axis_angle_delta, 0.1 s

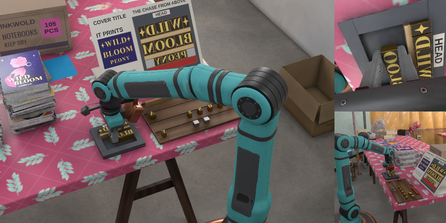R 491 277 35, 0 0 -100, 100 2 0, 25. Camera -857 647 1378, 69 -29 -66, -40 -92 -1

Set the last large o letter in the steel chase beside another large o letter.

position: 0.0 -0.1 -0.3; gripper: 3.5
